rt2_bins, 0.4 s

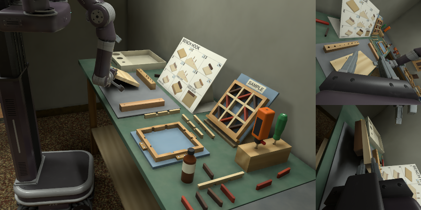R 357 -77 102, 26 92 -29, 42 16 89, 18. L 381 130 248, 59 -71 -38, -47 -68 56, 60. Base. Camera 323 -1449 637, 18 87 -45, 98 -17 6

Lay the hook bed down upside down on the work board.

0 120 125 108 132 85 131 254 128 138 125 175 121 94 93 128 128 128
